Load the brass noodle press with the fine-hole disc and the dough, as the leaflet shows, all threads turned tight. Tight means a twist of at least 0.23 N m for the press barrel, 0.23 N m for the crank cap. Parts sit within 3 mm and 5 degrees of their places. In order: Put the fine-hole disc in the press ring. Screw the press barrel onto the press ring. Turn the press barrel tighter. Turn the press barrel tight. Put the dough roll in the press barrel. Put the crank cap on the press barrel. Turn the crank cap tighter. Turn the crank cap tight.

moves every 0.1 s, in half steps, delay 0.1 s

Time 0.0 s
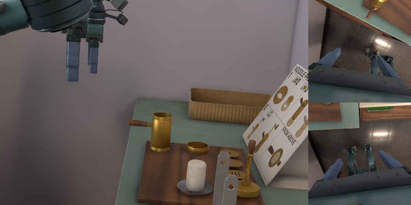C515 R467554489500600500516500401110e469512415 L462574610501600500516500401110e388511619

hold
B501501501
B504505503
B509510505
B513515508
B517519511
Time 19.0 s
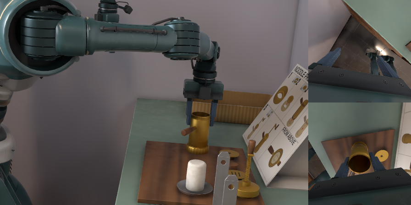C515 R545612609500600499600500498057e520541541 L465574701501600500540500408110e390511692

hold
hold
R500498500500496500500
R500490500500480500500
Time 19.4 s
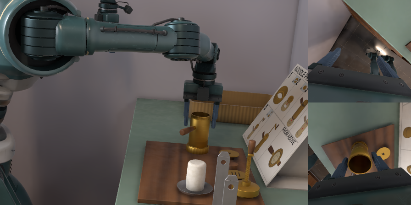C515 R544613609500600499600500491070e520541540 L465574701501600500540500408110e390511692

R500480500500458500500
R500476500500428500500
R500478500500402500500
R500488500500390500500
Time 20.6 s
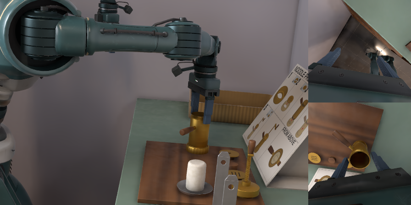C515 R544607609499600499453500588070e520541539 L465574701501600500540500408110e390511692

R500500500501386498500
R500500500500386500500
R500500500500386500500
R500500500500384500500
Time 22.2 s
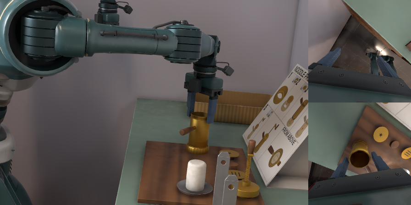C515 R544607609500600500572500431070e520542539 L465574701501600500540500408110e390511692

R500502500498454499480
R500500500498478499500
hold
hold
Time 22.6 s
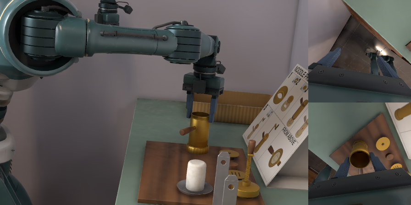C515 R544607609500600499590500456057e520542539 L465574701501600500540500408110e390511692

hold
hold
hold
R500500500500500500504
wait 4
R498500499500520500500
R498502499500544500500
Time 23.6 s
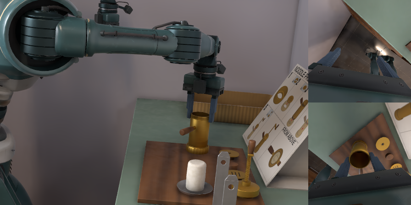C515 R544607609500600499589500454057e520542539 L465574701501600500540500408110e390511692

R498504499502574501500
R497506501502598501500
R497506501500610500500
R497506501502614501500
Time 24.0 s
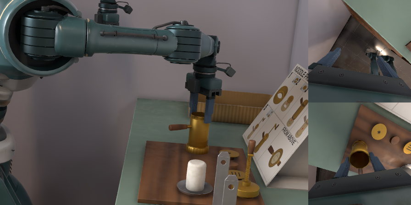C515 R544608608500600499546499411057e520542539 L465574701501600500540500408110e390511692

R499506502502614501500
R499506502501614503500
R499506502502614501500e500494500
R499506502502614501500
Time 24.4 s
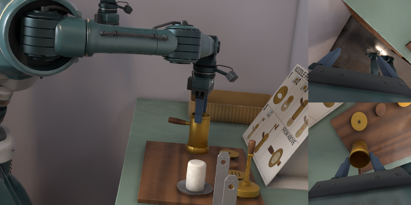C515 R544608609500600499462499407057e520542539 L464574701501600500540500408110e390511692

R500506500502614501500
R500506500500614500500
R500506500500614500500
R500506500500614500500
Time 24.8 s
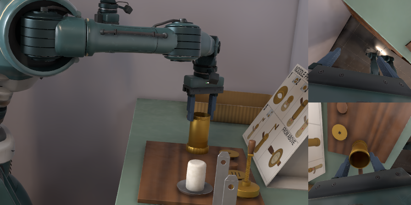C515 R544608609500600499405500469057e520541539 L464574701501600500540500408110e390512692

R500506500500614500500
R498506499500614500500
R498506499500616500500
R498506499500616500500
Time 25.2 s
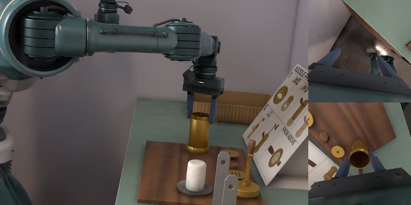C515 R545608609500600499415500552057e520541539 L465574701501600500540500408110e390512692

R498506499500614500500
R498506499500614500500
R498504499501614503500
R498504499501614503500
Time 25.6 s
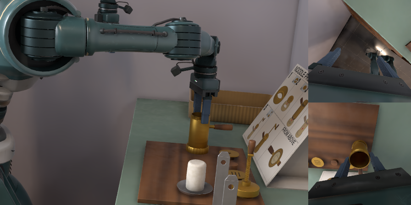C515 R545608609500600499485501599057e520541539 L465574701501600500540500408110e390512692

R498504499502614501500
R498504499500614500500e501492498
R498506499500614500500
R498506499500614500500
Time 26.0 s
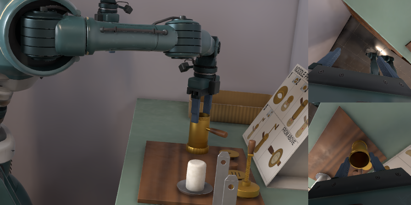C515 R545608608500600499566500575057e520540539 L465574701501600500540500408110e390511692

R498506499500610500500
R498506499502600501500
R498504499500576500500
R498504499499548502513
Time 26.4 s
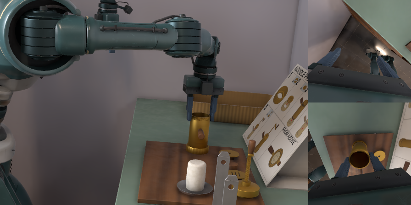C515 R544608608500600500600500507057e520539539 L465574701501600500540500408110e390511692

R498504499499524502500
hold
hold
R500500500501496498500
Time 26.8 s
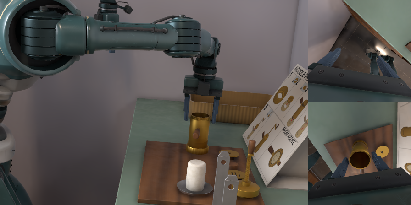C515 R544608608499600499600501491070e520539539 L465574701501600500540500408110e390511692

R502498501501482498500
R502496501500464500500
R499494502500436500500
R499496502500410500500
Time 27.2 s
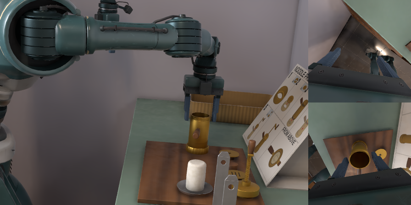C515 R544608608500600500599500512070e520539539 L465574701501600500540500408110e390511692

R500498500500398500500
R500500500500394500500
R500500500500394500500
R500500500500394500500
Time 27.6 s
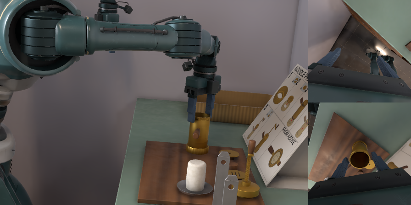C515 R544607609500600500563501578070e520540539 L465574701501600500540500408110e390511692

R500500500500394500500
R500500500501392498500
R500502500501392498500
R500508500500394500500
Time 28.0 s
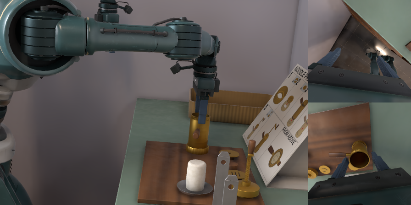C515 R544607609500600500487500599070e520540539 L465574701501600500540500408110e390511692

R502532501498400499500
R502558501500410500500
R500568500500442500500
R500560500501476498500
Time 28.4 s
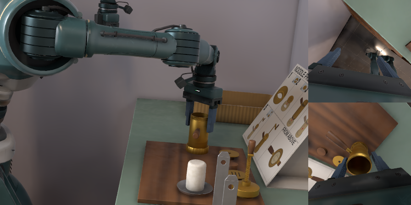C515 R544616608499600499426500567070e520545540 L465574701501600500540500408110e390511692

R499544502
R500526500500498500476
R500512500
hold
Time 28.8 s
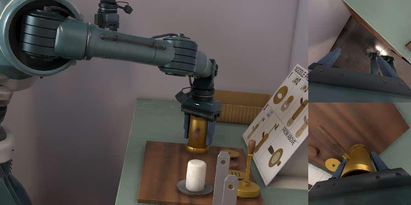C515 R544625608500600499422501562062e519550541 L465574701501600500540500408110e390511692

hold
hold
hold
R500504500500508500500
R500508500500520500500
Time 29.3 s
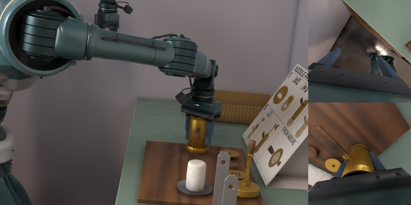C515 R544625608500600499422500562058e519550541 L465574701501600500540500408110e390511692

R501514498500544500500
R501520498500570500500
R501526498500586500500
R501528498500592500500
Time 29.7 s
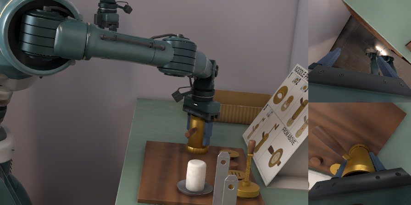C515 R544625608500600499446501584058e518551542 L464574701501600500540500408110e390511692

R501530498502592501500
R501530498502580501500
R501530498502562501500
R501530498501552503500
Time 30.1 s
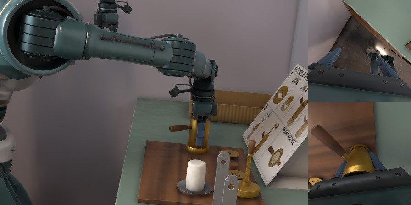C515 R545625608500600499508501600058e518551542 L464574701501600500540500408110e390511692

R501530498501550503500
R501530498502550501500
R501530498502548501500
R501530498502548501500
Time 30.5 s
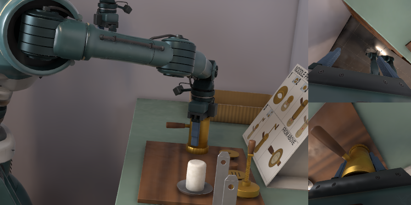C515 R545625608500600499544501590058e518551542 L464574701501600500540500408110e390511692

R501532498502550501500
R501532498502542501500
R504504501500486500500
hold
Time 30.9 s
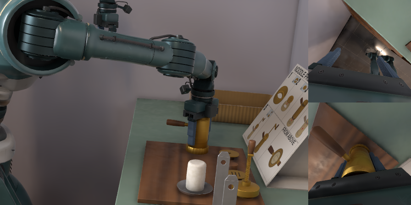C515 R544625608500600499570501571057e518551542 L464574701501600500540500408110e390511692

hold
hold
hold
R500500500
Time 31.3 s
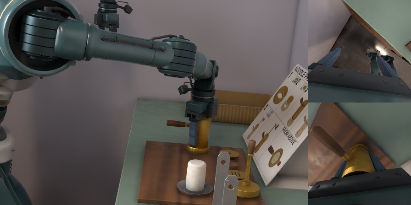C515 R545625608500600499560501580057e518551542 L465574701501600500540500408110e390511692

L500502500
hold
hold
R500500500500500500515
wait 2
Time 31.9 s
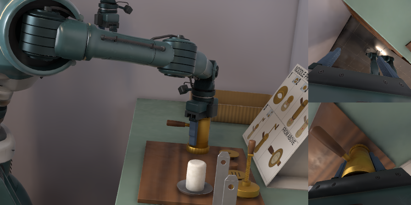C515 R545625608500600499560501580062e518551542 L465574701501600500540500408110e390511692

hold
R500496500
R500480500
R501456498
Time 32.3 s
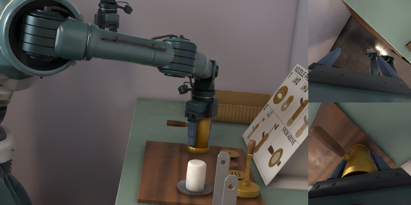C515 R545625608500600499560501580072e519551542 L465574701501600500540500408110e390511692

R499420497
R498394493500500500486
R498388478
R495406451499502502500
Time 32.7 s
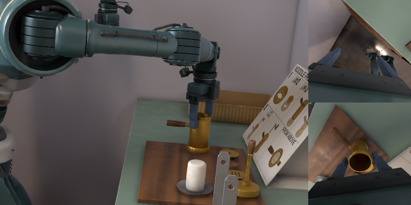C515 R545609608500600499560500580069e520542538 L465574701501600500540500408110e390511692

R491448414
R489492385499504502500
R487518374
R488528372500504500500
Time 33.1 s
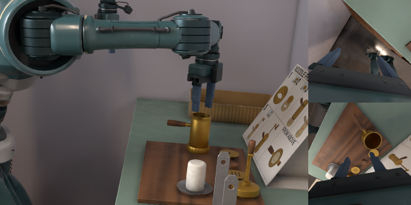C515 R543596591500600499562501578058e524535519 L464574701501600500540500408110e390511692

R487532374499504502500
R487532374499504502500
R486530376
R487528380499502502500
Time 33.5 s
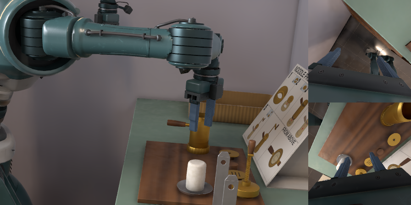C515 R540602563500600500564500577058e520537492 L465574701501600500540500408110e390511692

R488524395499504502500
R491520416
R495514443
R497508467
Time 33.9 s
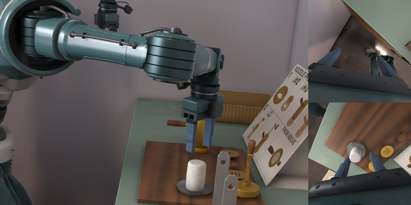C515 R537607540500600500566500575058e510540471 L465574701501600500540500408110e390511692

R499504487
hold
hold
hold
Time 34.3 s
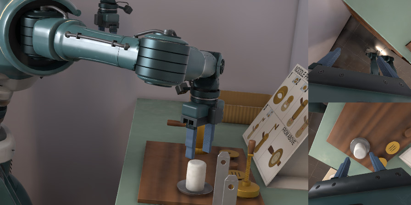C515 R537608535500600499566501575058e508540468 L465574701501600500540500408110e390511692

hold
R499510502500500500497e504496501
R500520504500500500496
R501530503
R500534500501500498497
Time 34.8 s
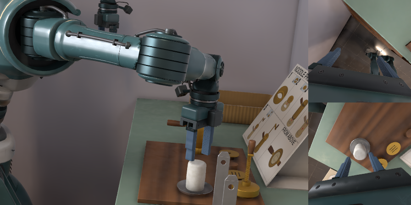C515 R537610536500600499566501575054e508540469 L464574701501600500540500408110e390511692

R500528500
R500516500500500500497
R502508501
R500502500500500500497
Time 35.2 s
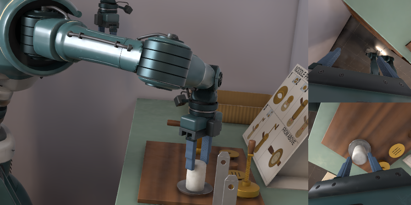C515 R537616536500600499566501575048e509542469 L465574701501600500540500408110e390511692

hold
R500500500500500500497
hold
R500500500500500500497
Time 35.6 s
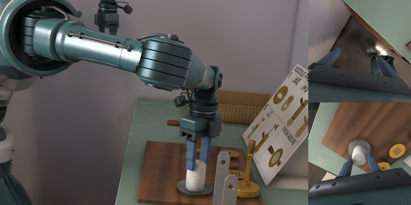C515 R537616536500600499566501575043e509542469 L465574701501600500540500408110e390511692

hold
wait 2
R501480503500500500497
R501460509
R504444542
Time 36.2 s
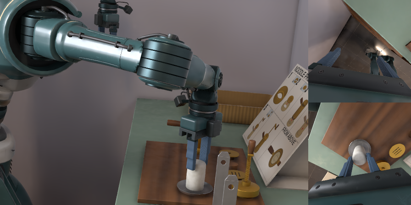C515 R537615536500600499566501575040e509542469 L465574701501600500540500408110e390511692

R507434579
R511436604e548472588
R512444613500500500497e546470600
R513448616498498499496
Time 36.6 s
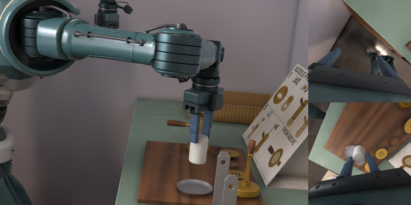C515 R538602551500600499566501575039e516537481 L465574701501600500540500408110e390511692

R512450617501498498508
R511450619
R511450619501500498508
R511454619
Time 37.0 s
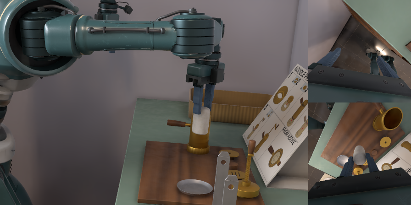C515 R541591577500600499565501576037e523532505 L465574701501600500540500408110e390511692

R512462617
R511484602
R508506582501498498500
R506522547
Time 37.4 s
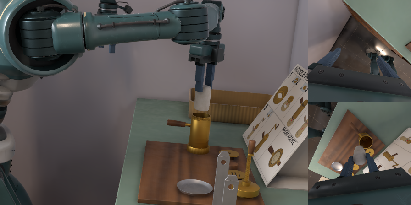C515 R544583602500600499565501576037e522529531 L465574701501600500540500408110e390511692

R504526518
R503518503
hold
hold
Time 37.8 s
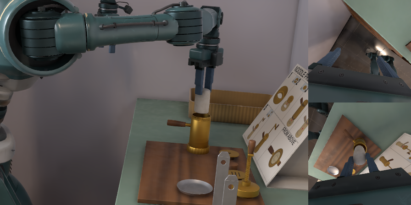C515 R545587609501600499564500577037e520532539 L465574701501600500540500408110e390511692

hold
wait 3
R502506501
R502518501
R502536501
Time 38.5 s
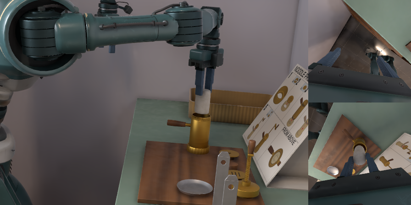C515 R545588609501600499564500577037e520532538 L465574701501600500540500408110e390511692

R500548500
R500550500
R500548500
R500534500502500501500
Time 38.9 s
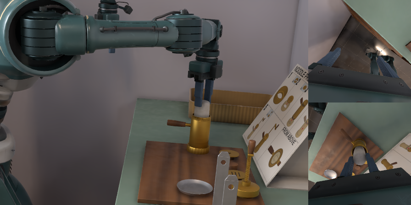C515 R545598609501600499564501577037e520537539 L465574701501600500540500408110e390511692

R499520502
R500508500
hold
hold
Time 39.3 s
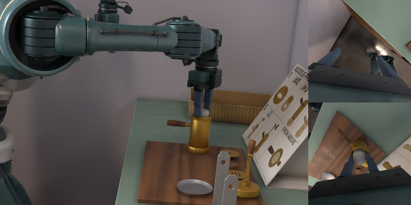C515 R545603609500600500564500577037e520540539 L465574701501600500540500408110e390511692

hold
hold
R500500500500500500515
hold
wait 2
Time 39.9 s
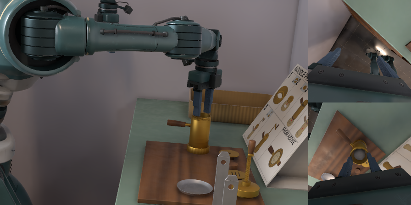C515 R545603609500600500564500577048e520540539 L465574701501600500540500408110e390511692

hold
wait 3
R502484494500504500488
R504470482500508500500
R515466448500520500500
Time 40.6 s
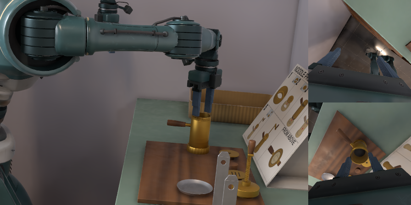C515 R545602608500600500565500576047e521539538 L465574701501600500540500408110e390511692

R525468415499532502500
R532476395499542502500
R535484387500548500500
R536488385500552500500e501484400
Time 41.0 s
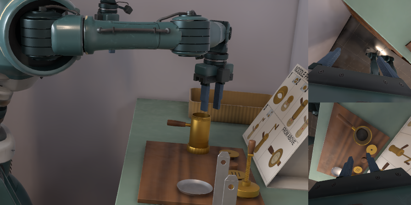C515 R550595592500600500581500559040e524535522 L465574701501600500540500408110e390511692

R536488385499552502500
R535488387499552502500
R535490387500552500500
R535490387498550499500
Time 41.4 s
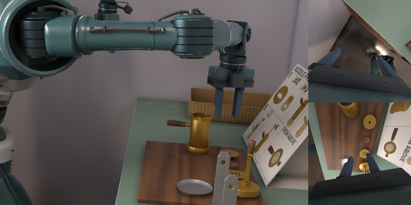C515 R558592567500600500597500523040e522533501 L464574701501600500540500408110e390512692

R535490389497546501500
R529490404499538502500
R524492424500528500500
R518494447500518500500
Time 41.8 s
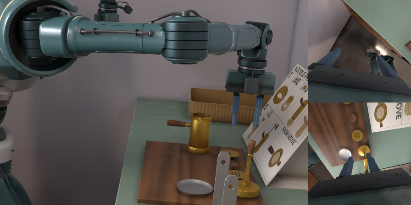C515 R564590543499600499599501489040e518533485 L465574701501600500540500408110e390512692

R512498468500510500500
R505500487
hold
hold
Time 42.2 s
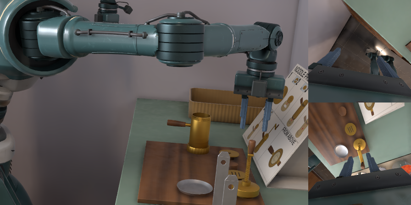C515 R567590534499600500598500479040e516533481 L465574701501600500540500408110e390512692

hold
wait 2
R498512499498498499500
R497530497498496499500
R499558497500496500500
